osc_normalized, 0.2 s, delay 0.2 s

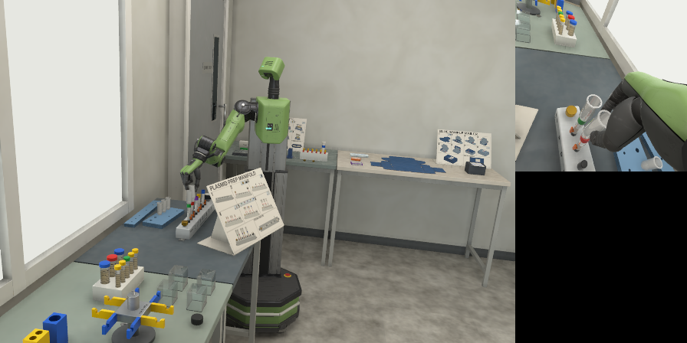R 652 -402 191, 12 9 -99, 61 -79 1, 9, tips 15 30 124, 15 63 124, 6 45 63, -10 43 56. Base. Camera 2620 -274 803, -96 8 -25, 7 100 6

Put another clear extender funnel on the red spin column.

[0.002, -0.004, 0.056, 0.000, 0.000, 0.000, 1.00, 0.000, 0.000, 0.000, 0.000, 0.000, 0.000, 0.000, 0.000, 0.000, 0.000, 0.000, 0.000, 0.000, 0.000, 0.000]
